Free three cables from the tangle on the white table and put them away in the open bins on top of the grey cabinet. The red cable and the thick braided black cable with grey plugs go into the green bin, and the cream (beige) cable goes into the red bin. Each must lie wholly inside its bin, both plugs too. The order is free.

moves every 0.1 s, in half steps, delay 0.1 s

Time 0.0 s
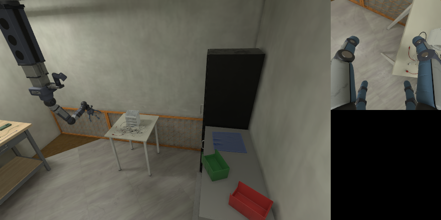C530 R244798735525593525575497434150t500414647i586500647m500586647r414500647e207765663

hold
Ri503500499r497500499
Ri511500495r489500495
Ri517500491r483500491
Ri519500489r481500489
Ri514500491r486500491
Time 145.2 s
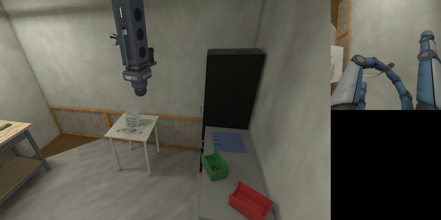C530 R375567730464539585577462551009t500487632i601500640m500512632r411500645e411602649

R500490500e499490501
hold
hold
hold
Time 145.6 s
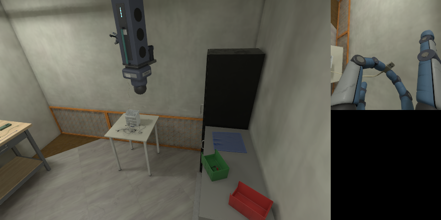C530 R375564730464539585577462551009t500487632i601500640m500512632r411500645e410600650

hold
hold
hold
hold
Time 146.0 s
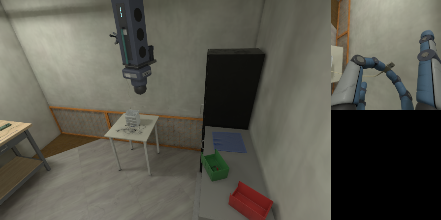C530 R375564730464539585577462551009t500487632i601500640m500512632r411500645e410600650

hold
hold
hold
hold
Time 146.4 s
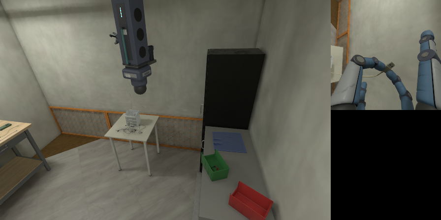C530 R375564730464539585577462551009t500487632i601500640m500512632r411500645e410600650

hold
hold
hold
hold
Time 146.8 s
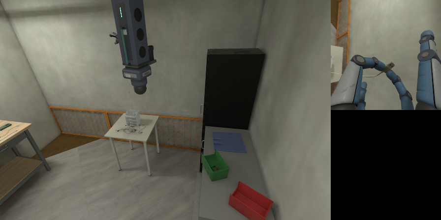C530 R375564730464539585577462551009t500487632i601500640m500512632r411500645e410600650

hold
hold
hold
hold
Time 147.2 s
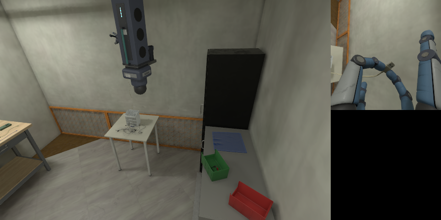C530 R375564730464539585577462551009t500487632i601500640m500512632r411500645e410600650

hold
hold
hold
hold
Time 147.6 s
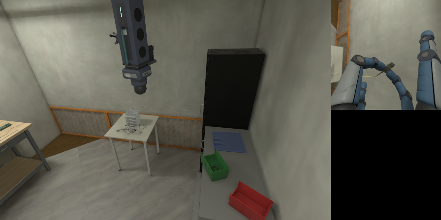C530 R375564730464539585577462551009t500487632i601500640m500512632r411500645e410600650

hold
hold
hold
hold
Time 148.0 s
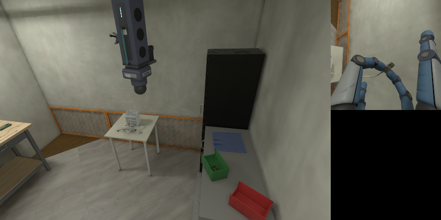C530 R375564730464539585577462551009t500487632i601500640m500512632r411500645e410600650

hold
hold
hold
B500500499
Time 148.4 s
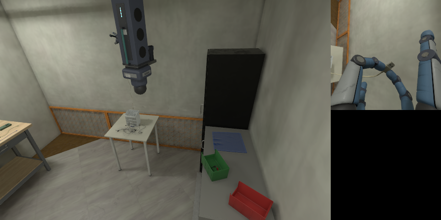C530 R375564730464539585577462551009t500487632i601500640m500512632r411500645e410600650

B499498495
B498496488
B497493480
B496490472
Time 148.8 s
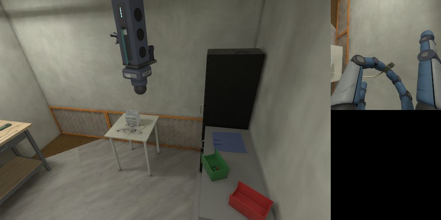C530 R378564730465539585578462549009t500487632i601500640m500512632r411500645e412600650

B494488465
B493486458
B492483451
B491481445
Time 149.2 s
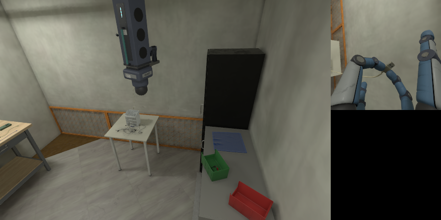C530 R396564731474539588583462541009t500487632i601500640m500512632r411500645e422600647

B490480440
B489478435
B488476430
B487475427
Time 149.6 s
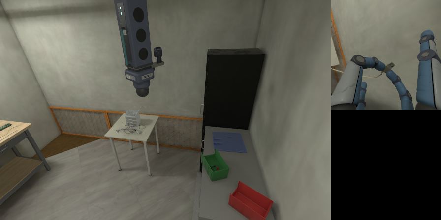C530 R429564728490539592589462525009t500487632i601500640m500512632r411500645e440600641

B486475424
B486474421
B486473418
B485472417
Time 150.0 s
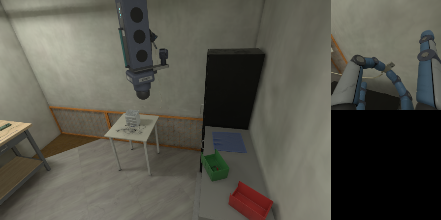C530 R470564716512539591592462504009t500487632i601500640m500512632r411500645e459600629

B485472418
B486473418
B486473419
B486473421
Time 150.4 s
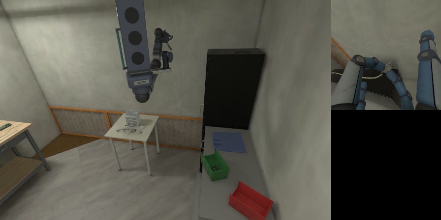C530 R509564692534539585591462481009t500487632i601500640m500512632r411500645e477600610

B486474423
B487476426
B488477431
B489478435
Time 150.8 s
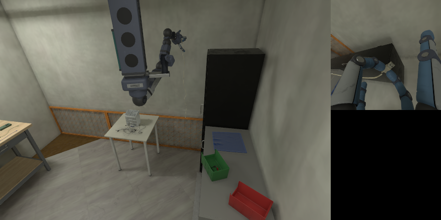C530 R540564661553539575584462460009t500487632i601500640m500512632r411500645e489600589

R501500499 B490480440
B491482446
B492484452
B493486458
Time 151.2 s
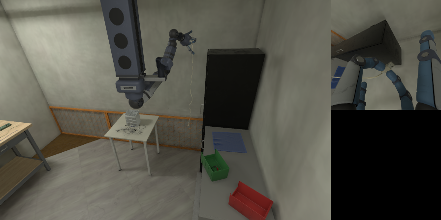C530 R558564632566539564575462445009t500487632i601500640m500512632r411500645e495600571

B494488465
B496490473
B497493480
B498496488
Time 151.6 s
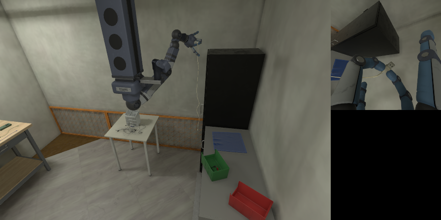C530 R566564614573539556568462437009t500487632i601500640m500512632r411500645e497600560

B499499495
B501502496
B502505490
B503508482
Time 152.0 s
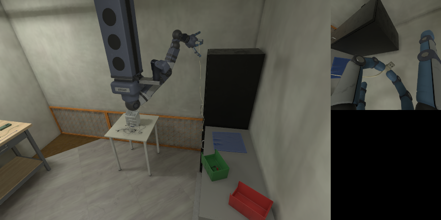C530 R568564610575539554566462435009t500487632i601500640m500512632r411500645e497600558

B503512475
B504516468
B505519460
B507521454
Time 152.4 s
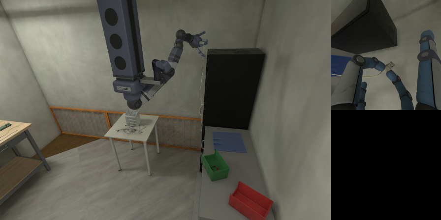C530 R578564604578539548562462431009t500487632i601500640m500512632r411500645e504600558

B508524448
B509527443
B509530437
B510532432
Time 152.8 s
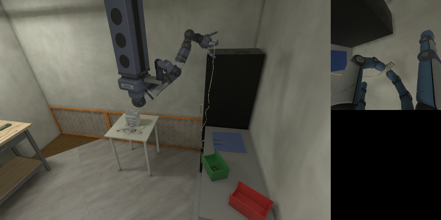C530 R597564590585539536550462422009t500487632i601500640m500512632r411500645e516600555

B511534429
B512536426
B513537422
B513537419
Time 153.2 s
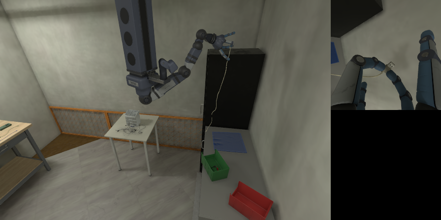C530 R619564566591539517532462413009t500487632i601500640m500512632r411500645e533600549

B513538418
B513539418
B513539417
B513539417
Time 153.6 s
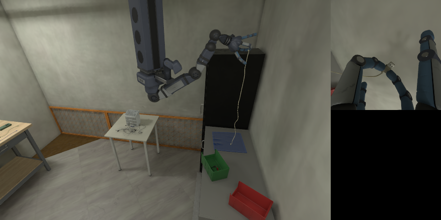C530 R638564532592539494510462408009t500487632i601500640m500512632r411500645e551600538

B513538419
B513537421
B513536423
B512535426
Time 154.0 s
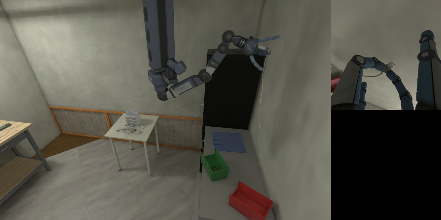C530 R648564495587539471487462408009t500487632i601500640m500512632r411500645e565600522

B511534429
B510532434
B509529439
B508526444
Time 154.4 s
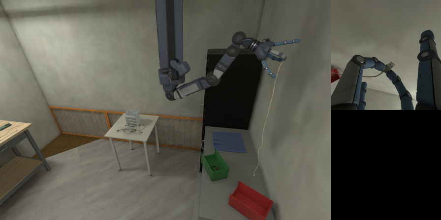C530 R649564462579539453467462414009t500487632i601500640m500512632r411500645e573600506

B507523449
B507521456
B506518463
B504515469
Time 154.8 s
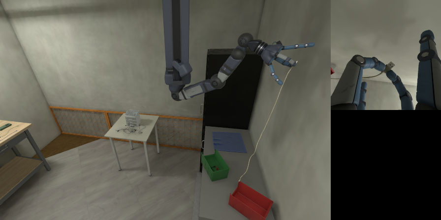C530 R645564438571539441454462420009t500487632i601500640m500512632r411500645e577600494

B503511476
B502508484
B501504491
hold
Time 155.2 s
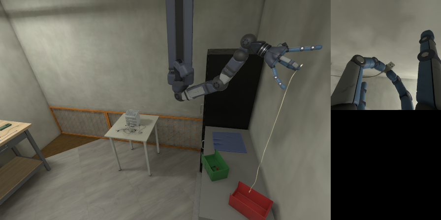C530 R642564426566539436448462424009t500487632i601500640m500512632r411500645e579600487

hold
hold
hold
hold
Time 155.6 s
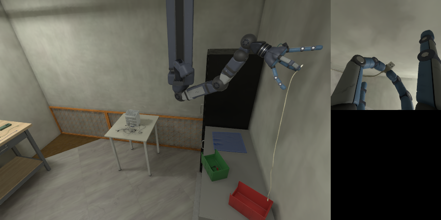C530 R641564426565539435447462424009t500487632i601500640m500512632r411500645e578600487

hold
hold
hold
hold
